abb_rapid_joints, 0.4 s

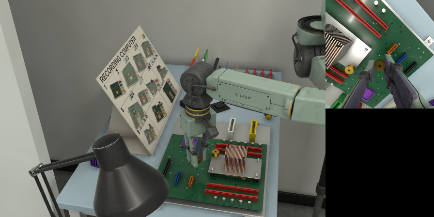R joints -104 97 85 122 82 90 -149, 527 276 86, 1 1 -100, 76 65 1, 19. Torso joints 618. Base. Camera 359 1136 809, 24 -81 -54, -97 -26 -5
MoveAbsJ [-104.4,97.4,85.1,122.4,81.8,89.6,-148.7], vmax, fine, tool0;
g_MoveTo 19.4;
Set_torso [617.7];
Set_base [0.0,0.0,0.0];

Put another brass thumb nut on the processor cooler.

MoveAbsJ [-110.9,98.0,85.3,127.9,81.1,88.9,-159.5], vmax, fine, tool0;
g_MoveTo 13.2;
Set_base [-0.1,0.0,0.0];
